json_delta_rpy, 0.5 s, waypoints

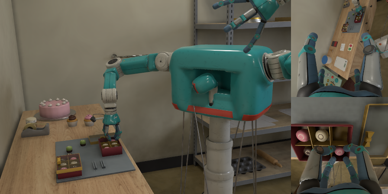R 297 -429 54, -1 0 -100, -99 -15 1, 31, tips 0 -22 123, 23 0 123, 0 22 123, -22 0 123. L 497 255 579, 21 -79 -58, -97 -26 1, 126, tips 0 73 123, 73 0 123, 0 -73 123, -73 0 123. Base. Camera 1335 607 601, -76 -60 -23, -61 79 -3

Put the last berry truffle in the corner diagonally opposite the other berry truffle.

{"right": {"position": {"x": 3.0, "y": -1.0, "z": 10.9}, "grip": 0.25, "thumb": {"thumb_x": 0.0, "thumb_y": 2.2, "thumb_z": 0.2}, "index": {"index_x": 0.2, "index_y": 0.0, "index_z": 0.8}, "middle": {"middle_x": 0.0, "middle_y": -0.9, "middle_z": 1.1}, "ring": {"ring_x": -0.4, "ring_y": 0.0, "ring_z": 1.2}}, "left": {"position": {"x": 0.1, "y": 0.0, "z": 0.0}}, "base": {"forward": -0.1, "left": 0.0, "turn_left": 0.0}}
